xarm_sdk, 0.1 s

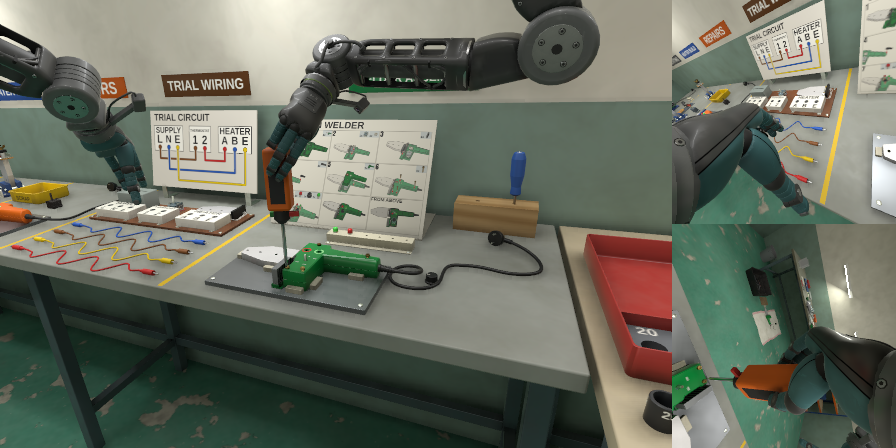R 117 23 242, 7 57 -82, -99 17 4, 36, tips 17 20 124, 24 71 125, 6 71 125, -10 43 56. L 223 300 195, 5 -14 -99, -97 -25 -1, 96, tips 15 12 123, 21 -106 124, 4 -106 125, -13 -107 122. Base. Camera -571 6 399, 93 -10 -36, -13 -99 -4
right.set_servo_cartesian([117.3, 23.3, 241.7, 177.5, 35.2, -101.1])
right.set_gripper_position(317)
right.move_thumb(16.8, 20.1, 124.4)
right.move_index(23.7, 71.2, 125.2)
right.move_middle(6.1, 70.7, 125.3)
right.move_ring(-10.1, 43.4, 56.0)
left.set_servo_cartesian([222.5, 300.2, 194.8, -179.4, -8.7, -75.8])
left.set_gripper_position(850)
left.move_thumb(15.0, 12.0, 123.1)
left.move_index(21.1, -105.6, 124.2)
left.move_middle(4.0, -106.2, 125.3)
left.move_ring(-12.6, -106.9, 121.5)
base.move(0.0, 0.0, 0.0)

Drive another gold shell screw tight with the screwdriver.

right.set_servo_cartesian([115.0, 19.1, 251.7, 177.5, 35.2, -104.6])
right.set_gripper_position(185)
right.move_thumb(17.0, 55.1, 112.4)
right.move_index(21.4, 54.8, 120.8)
right.move_middle(6.0, 53.8, 118.4)
right.move_ring(-10.1, 43.4, 56.1)
left.set_servo_cartesian([222.7, 300.2, 194.6, -179.4, -8.7, -75.8])
base.move(0.0, 0.1, 0.0)
